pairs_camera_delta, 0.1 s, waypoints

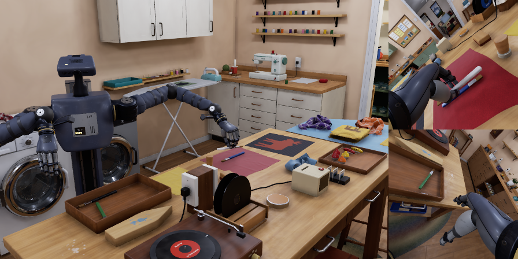R -563 154 1482, 2 95 30, 35 28 -90, 96, tips 15 -12 123, 21 106 124, 4 106 125, -13 107 122, -28 104 102. L 189 86 1937, 15 98 10, -56 0 83, 10, tips 15 -34 124, 22 -59 126, 4 -58 125, -12 -53 121, -27 -55 110. Base. Camera 734, -2 -95 -30

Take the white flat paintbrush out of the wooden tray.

R: position x=+0 y=+0 z=+0 | L: position x=+3 y=+24 z=+10 rotation rx=+0.1 ry=-0.2 rz=-1.4 grip=-10 thumb thumb_x=+1 thumb_y=-13 thumb_z=-4 index index_x=-1 index_y=+8 index_z=-2 middle middle_x=+0 middle_y=+3 middle_z=-1 ring ring_x=+0 ring_y=+0 ring_z=+0 little little_x=+0 little_y=+0 little_z=+0
